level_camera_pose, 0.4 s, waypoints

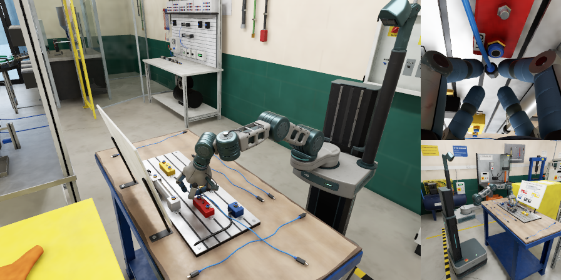R -80 652 888, -25 92 28, -96 -27 2, 31, tips 0 -25 157, 25 0 157, 0 25 157, -24 0 157. Base. Camera 706, 0 43 90, 100 1 0
R480663472475592528404473502031t500500500i500500500m500500500r500500500 B500500500

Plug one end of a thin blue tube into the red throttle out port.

R480663472475593528404473502020t500504501i497500501m500495501r505500501
